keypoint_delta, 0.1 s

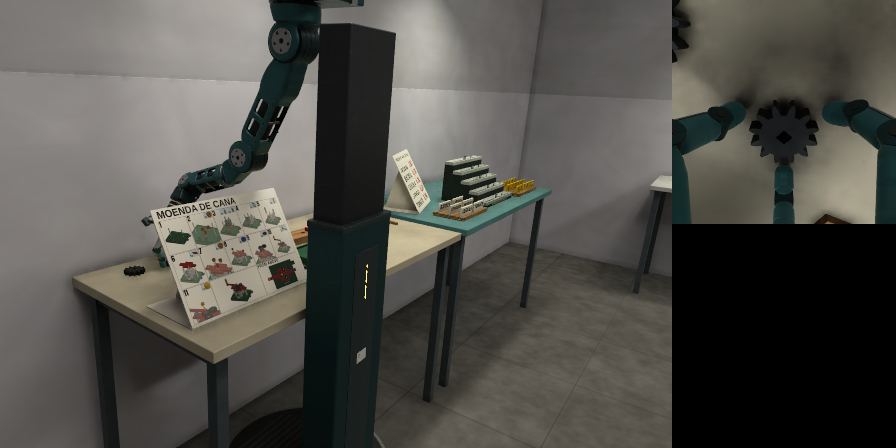R -485 559 1504, 0 100 0, 59 0 81, 73, tips 0 -45 152, 39 23 152, -39 22 152. Base. Camera 576, 1 27 96, 100 -4 0

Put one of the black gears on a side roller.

R500500500504499505494499494t500505500i495498500m504497500 B500500500
